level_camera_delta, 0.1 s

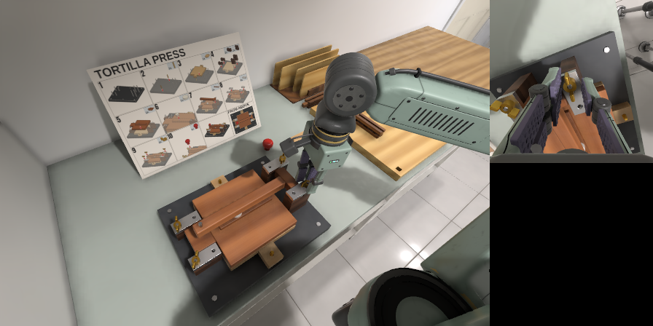R 158 436 305, 0 100 0, 21 0 -98, 24. Base. Camera 1444, 2 78 63, 100 -3 0

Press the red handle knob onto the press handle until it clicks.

R500490500500500500500 B500500500
